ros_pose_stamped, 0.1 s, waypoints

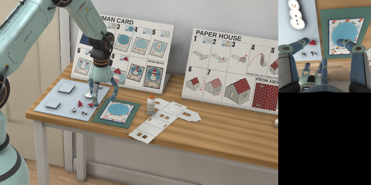R 515 11 59, 0 0 -100, -23 -97 0, 80, tips 0 -54 147, 39 22 147, -39 23 147. Base. Camera -719 -980 1014, 72 47 -50, 57 -82 5
pose: {position: {x: 0.5147, y: 0.0114, z: 0.0586}, orientation: {x: 0.993, y: -0.115, z: 0.001, w: 0.001}}
gripper: {position: 0.0800}
thumb: {thumb_x: 0.0000, thumb_y: -0.0538, thumb_z: 0.1466}
index: {index_x: 0.0390, index_y: 0.0224, index_z: 0.1468}
middle: {middle_x: -0.0392, middle_y: 0.0225, middle_z: 0.1468}
base: {forward: 0.0000, left: 0.0000, turn_left: 0.000}

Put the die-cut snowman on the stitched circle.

pose: {position: {x: 0.5201, y: 0.0274, z: 0.0587}, orientation: {x: 0.995, y: -0.098, z: 0.002, w: 0.003}}
gripper: {position: 0.0552}
thumb: {thumb_x: 0.0000, thumb_y: -0.0409, thumb_z: 0.1467}
index: {index_x: 0.0285, index_y: 0.0165, index_z: 0.1468}
middle: {middle_x: -0.0287, middle_y: 0.0165, middle_z: 0.1468}
base: {forward: -0.0005, left: -0.0001, turn_left: 0.000}
